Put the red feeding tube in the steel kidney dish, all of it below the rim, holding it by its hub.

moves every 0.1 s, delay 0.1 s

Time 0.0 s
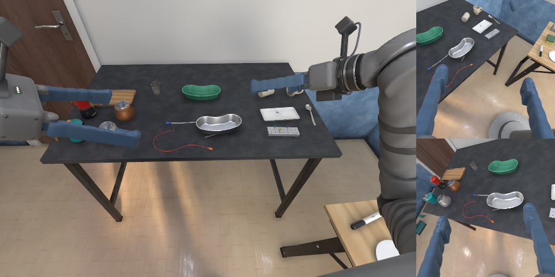C548 R542580362447558562584530544124e611614296 L460570323564558550559504420124e367593264

hold
R496503502500499500500
R491509505501497499491
R482519510502493498500
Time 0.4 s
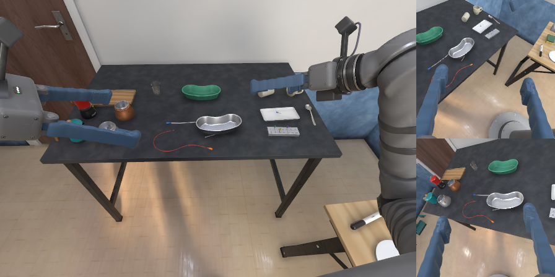C548 R542580362447558562584530544124e611614296 L460570323564558550559504420124e367593264

R475530515504490497484e458533497
R469542519505486497500e445543491
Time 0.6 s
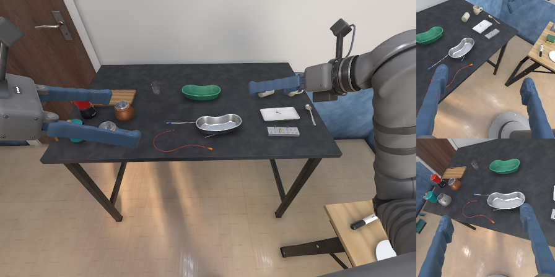C548 R540582363446558561584529547115e609616297 L460570323564558550559504420124e367593264

R467551521506485496478e438546485
R467558521507483496500e438543479
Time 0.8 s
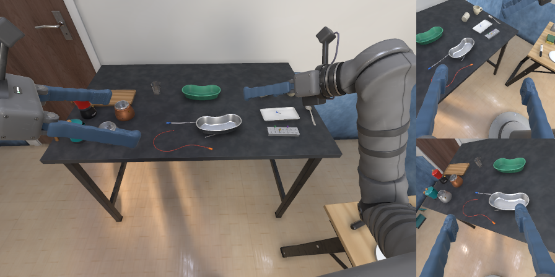C548 R535587366443557559581527553099e601622296 L460570323564558550560504420124e367592264

R468561519507483496475e442538476
R470564518507483496500e447532475
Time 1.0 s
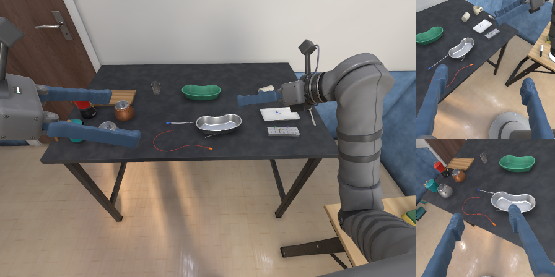C548 R530596369439557555576523561078e591629293 L460570323564558550560504420124e367592264

R472565517507483495500e453525477
R477554513506486496500e478515482
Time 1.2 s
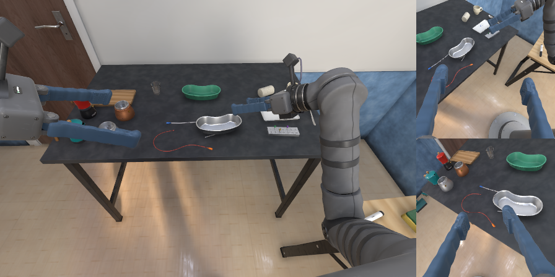C548 R525605372434556551570520569058e583634289 L460570323564558550560504420124e367592264

R486535508e511502489
Re541490496
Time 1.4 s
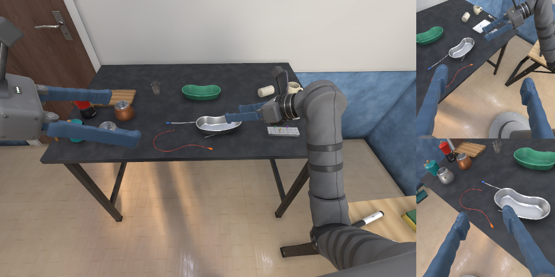C548 R521615375431556547564516575058e577638286 L460570323564558550560504420124e367592264

R499505501501499499500e558481500
Re563475503
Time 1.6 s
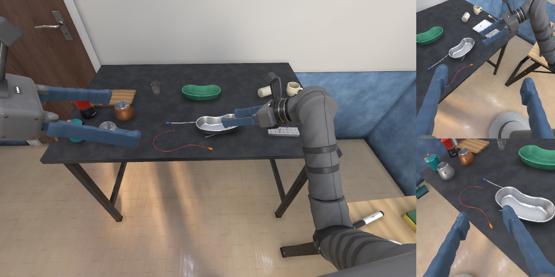C548 R519619376430556545562514578058e581637285 L460570323564558550559504420124e367593264

Re562470504
Re560465505
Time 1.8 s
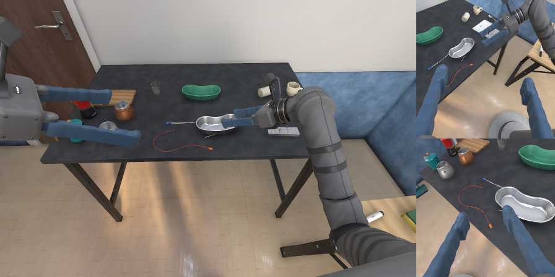C548 R519619376431556545562513578058e591634285 L460570323564558550559504420124e367593264

Re557461506
Re553458507
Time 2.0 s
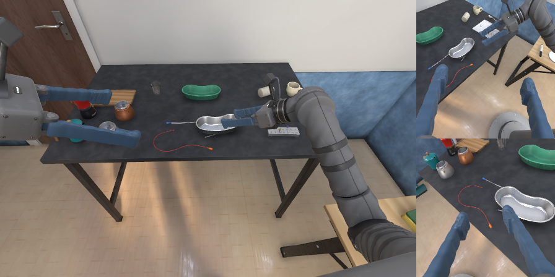C548 R519619376431556545562513578058e600629286 L460570323564558550559504420124e367593264

Re549456508
Re545454509
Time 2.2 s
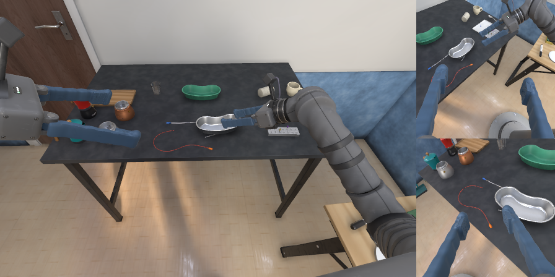C548 R519619376431556545562513578058e608623288 L460570323564558550559504420124e367593264

Re540452509
Re536452510
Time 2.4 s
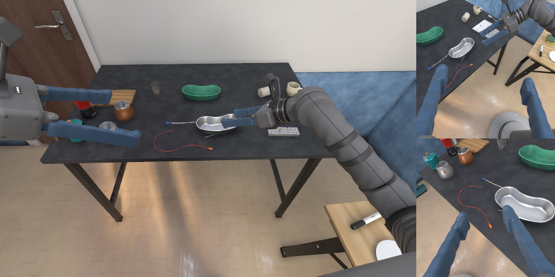C548 R519619376431556546562513578058e615616289 L460570323564558550559504420124e367593264

Re531452510
Re526453510
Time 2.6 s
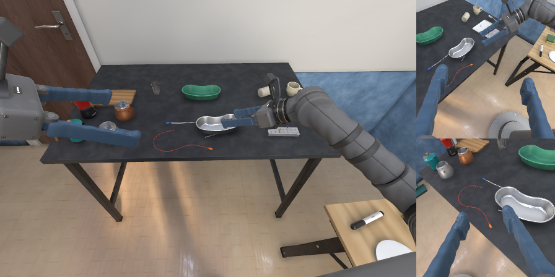C548 R519619376431556546562513578058e621608291 L460570323564558550559504420124e367593264

Re522455510
R500503500500499500484e517460509
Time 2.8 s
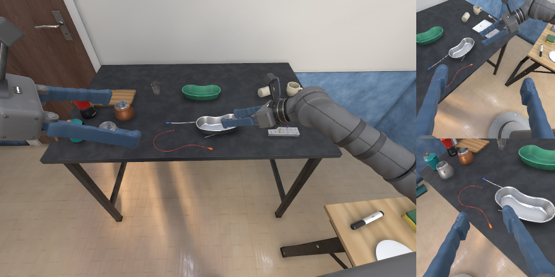C548 R519619376431556546562513578058e626601292 L460570323564558550559504420124e367593264

R494519503501495499500e505480510
R487536507503490498500e493496512
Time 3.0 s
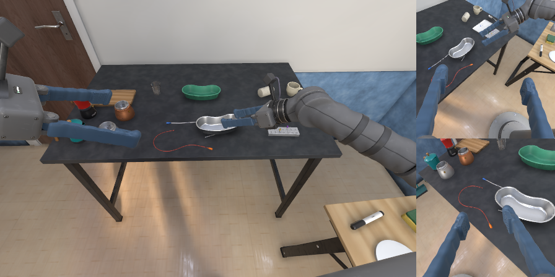C548 R519619376431556546562513578058e629594294 L460570323564558550559504420124e367592264

R486537507503490498500e492496514
R490525505e497485514
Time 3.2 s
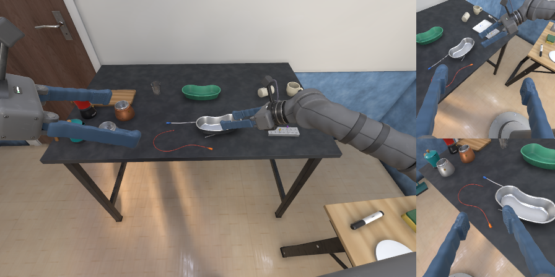C548 R518623376430556543559512580058e628593296 L460570323564558550560504420124e367592264

Re503473513
Re506468512
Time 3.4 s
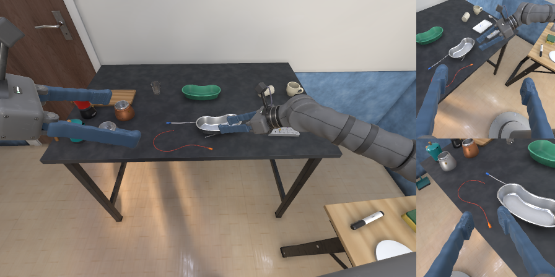C548 R515629377428556540554510583042e627592298 L460570323564558550560504420124e367592264

Re505467511
Re504467511
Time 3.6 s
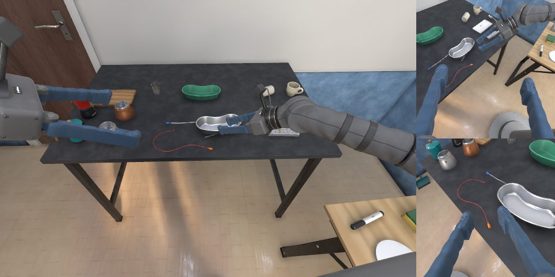C548 R515630378428556540554509584042e628587300 L460570323564558550560504420124e367592264

Re502468511
Re501469511
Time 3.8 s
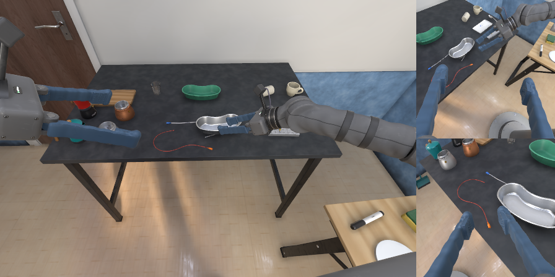C548 R515630378428556540554509584042e629582301 L460570323564558550560504420124e367592264

Re500469510
Re499470510
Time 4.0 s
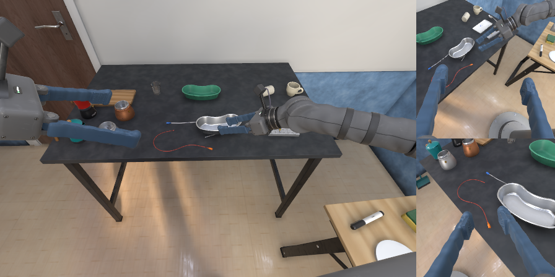C548 R515630378428556541554509584042e629577303 L460570323564558550560504420124e367592264

Re497470510
Re496470511
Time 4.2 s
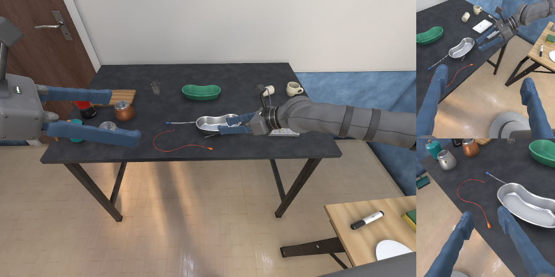C548 R515630378428556541554509584042e629572305 L460570323564558550560504420124e367592264

Re495470511
Re494470511
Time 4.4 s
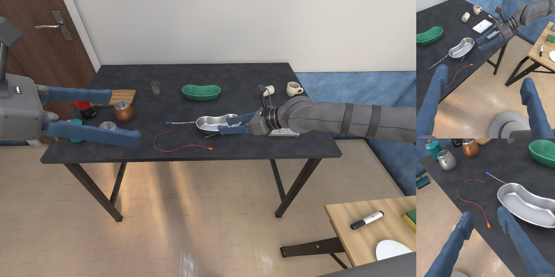C548 R515630378428556541554509584042e628568306 L460570323564558550560504420124e367592264

Re493471510
Re492472510
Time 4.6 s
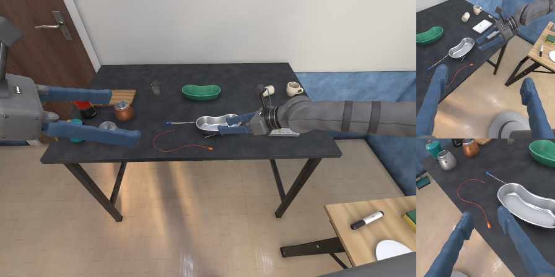C548 R515630378428556540554509584042e628563308 L460570323564558550560504420124e367592264

Re491474510
Re491476509
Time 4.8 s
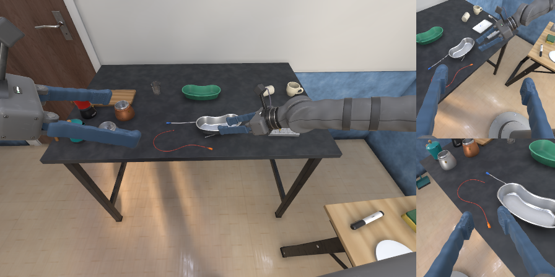C548 R515630378428556540554509584042e626559309 L460570323564558550559504420124e367592264

Re492480507
Re493484506
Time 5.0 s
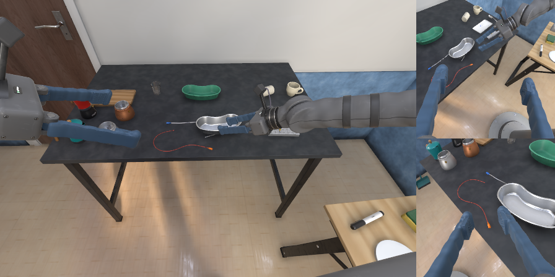C548 R515630378428556540554509584042e625555311 L460570323564558550560504420124e367592264

R500501500e494487505
Re495489504
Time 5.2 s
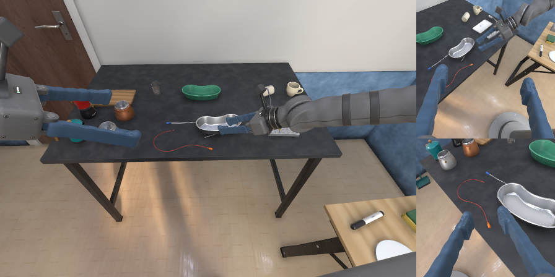C548 R515630378428556540554509584042e624552312 L460570323564558550559504420124e367593264

hold
Re496492503
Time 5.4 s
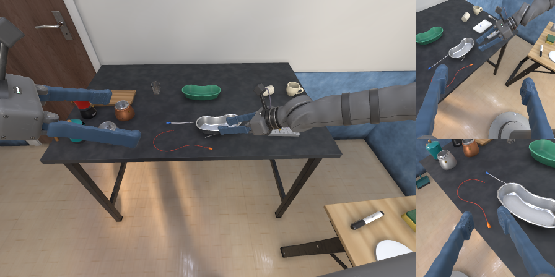C548 R515630378428556540554509584042e623551312 L460570323564558550559504420124e367593264

hold
Re497493502
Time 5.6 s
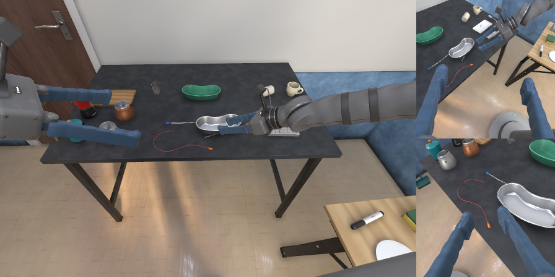C548 R515630378428556540554509584042e623550313 L460570323564558550559504420124e367593264

R500500500500500500494
R495512502501497499500
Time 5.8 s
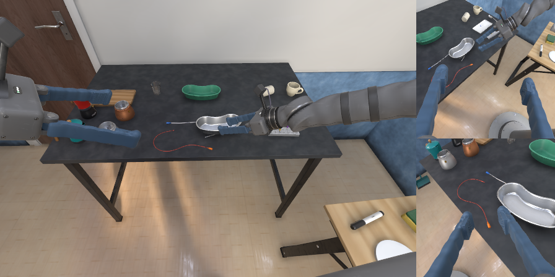C548 R515630378428556540554509584042e622549313 L460570323564558550559504420124e367593264

R488532505503492498500
R481548507505487497500
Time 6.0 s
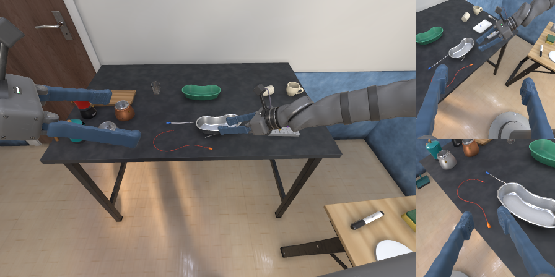C548 R515630378428556540554509584041e622548314 L460570323564558550559504420124e367593264

R479555508506485497500
R480552506505487497500
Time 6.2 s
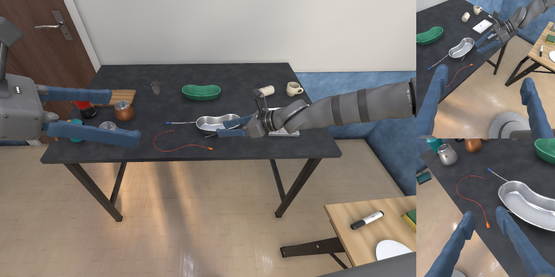C548 R513637379426557537549506587036e618552317 L460570323564558550560504420124e367592264

R482546504504490497500e477536515
R485538503503493498500e482532510
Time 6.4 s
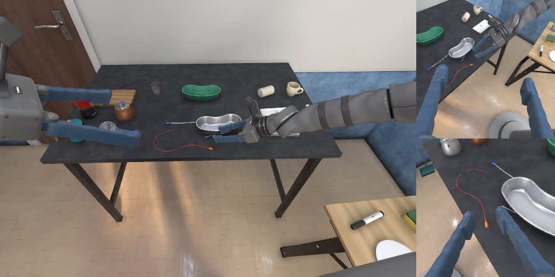C548 R509645380424557532541503591036e613558321 L460570323564558550560504420124e367592264

R488530502
R492520502
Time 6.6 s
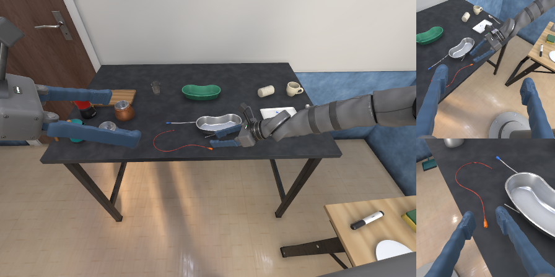C548 R507652380424557530537501593036e610563323 L460570323564558550560504420124e367592264

R495511501
hold
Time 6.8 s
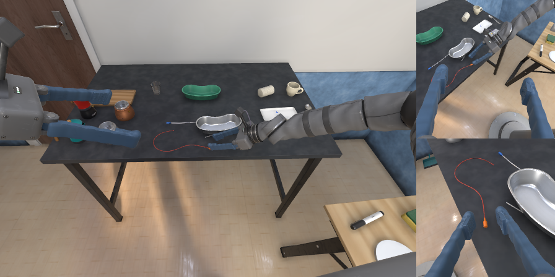C548 R505656381423557529535500593036e608566324 L460570323564558550560504420124e367592264

R500502500
hold
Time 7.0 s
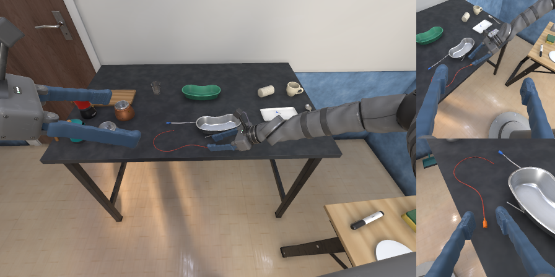C548 R505657381423557529536500593036e608568324 L460570323564558550559504420124e367593264

hold
R500500500500500500486
R499502499
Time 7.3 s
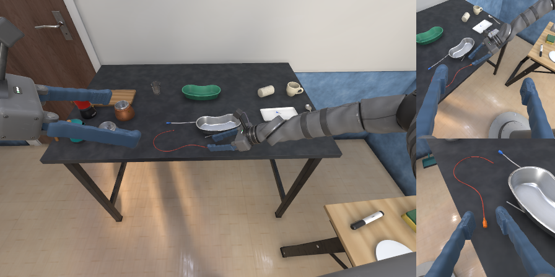C548 R505657381423557529536500593036e608568324 L460570323564558550559504420124e367593264

R498504499
R497505498
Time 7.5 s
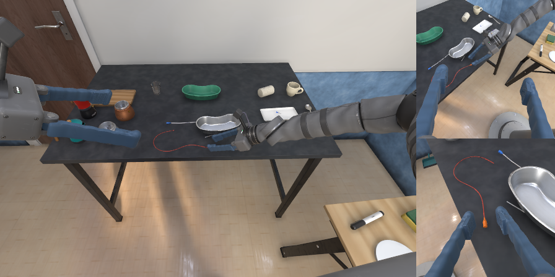C548 R505657381423557529536500593036e608568324 L460570323564558550559504420124e367593264

R497506499
R497506499500501500500
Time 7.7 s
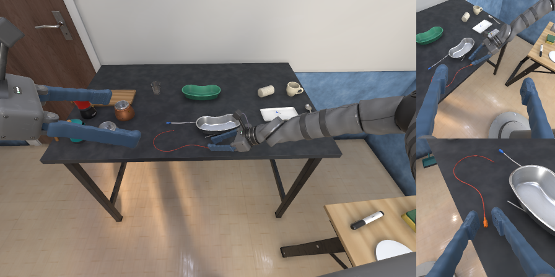C548 R504658381423557529536500593022e608569324 L460570323564558550559504420124e367593264

R497506499
R497506499
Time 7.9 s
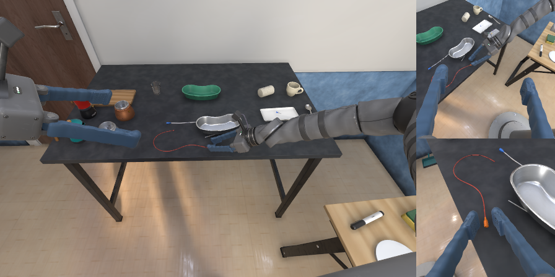C548 R504659380424557529536500593022e607569324 L460570323564558550559504420124e367593264

R497506499
R497507500
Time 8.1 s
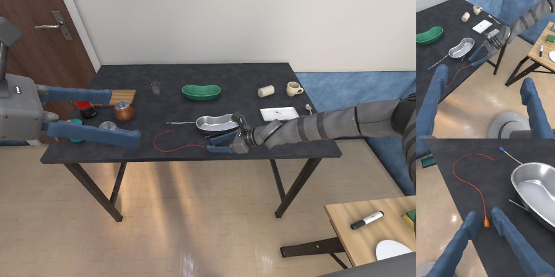C548 R503660380424557530536500593022e607571324 L460570323564558550559504420124e367593264

R497507500
R497506501
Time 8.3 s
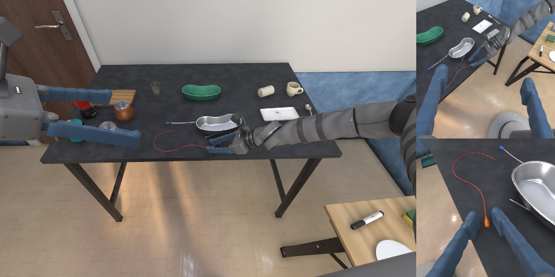C548 R503661380424557530536500593022e607572324 L460570323564558550559504420124e367593264

R498506500
R498506500
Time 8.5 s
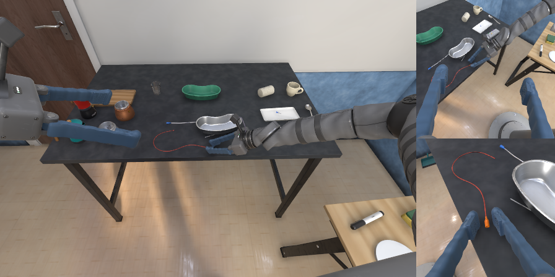C548 R502662380424557530536500593022e606573324 L460570323564558550559504420124e367593264

R498507500
R500500500
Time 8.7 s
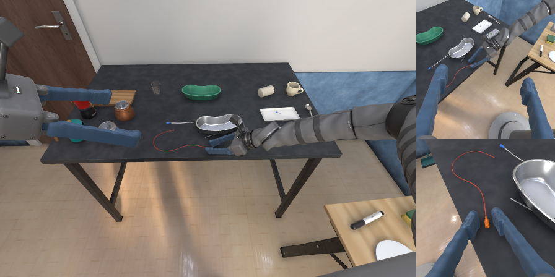C548 R502662380424557530536500593022e606573324 L460570323564558550559504420124e367593264

hold
hold
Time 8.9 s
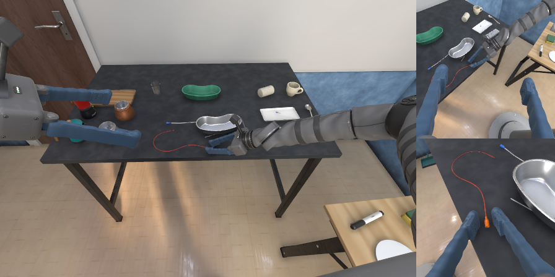C548 R502662381424557530536500593022e606573324 L460570323564558550559504420124e367593264

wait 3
R501502500
R501504500500500500485
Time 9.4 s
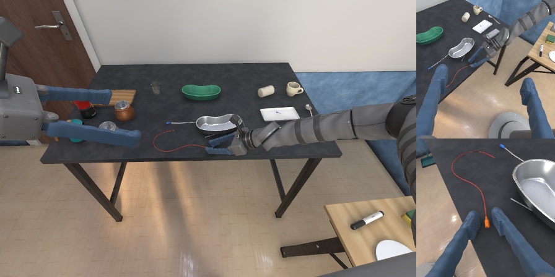C548 R502662380424557530536500593022e606573324 L460570323564558550559504420124e367593264

R501505500
hold
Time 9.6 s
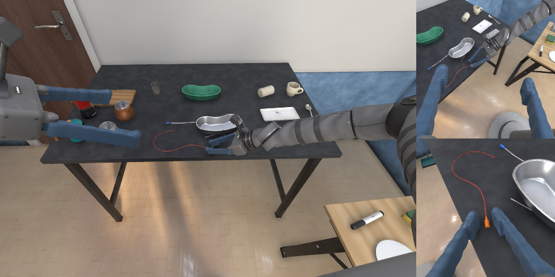C548 R502662380424557530536500593022e606573324 L460570323564558550559504420124e367593264

hold
hold
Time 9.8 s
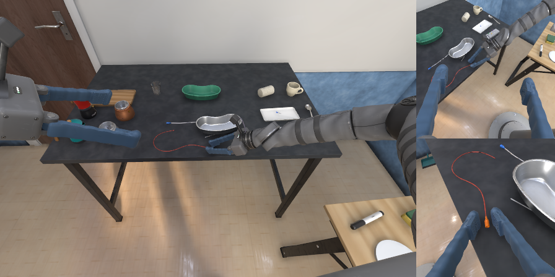C548 R502663381424557530536500593011e606574324 L460570323564558550559504420124e367593264

hold
hold
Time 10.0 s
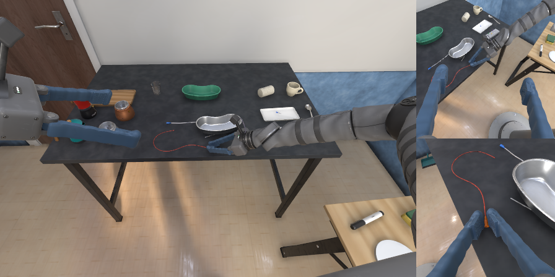C548 R502663381423557530536500593006e606574324 L460570323564558550559504420124e367593264

hold
R500500500
R500494500
R500486500
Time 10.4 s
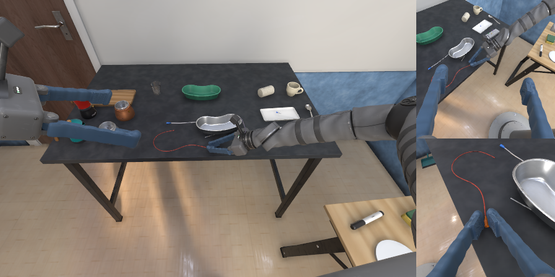C548 R502663381423557530536500593006e606574324 L460570323564558550559504420124e367593264

R500477500
R499469501
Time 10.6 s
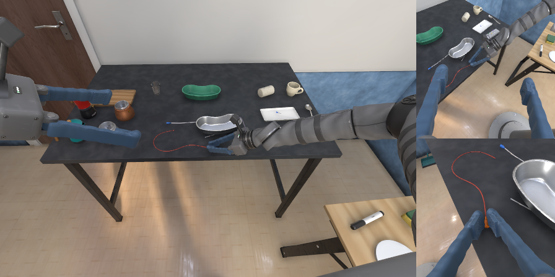C548 R502661380424557530536500593004e606572324 L460570323564558550559504420124e367593264

R497463502500499500500
R495463502
